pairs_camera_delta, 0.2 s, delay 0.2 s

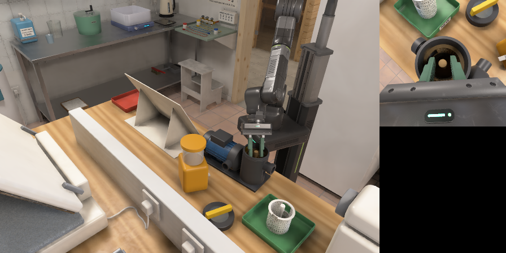R 258 106 1110, -1 100 -3, -100 -1 1, 30. Base. Camera 854, 0 -82 -57

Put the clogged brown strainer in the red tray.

position x=+0 y=+0 z=+0 grip=-30 | base forward=+0 left=+0 turn_left=+0.0
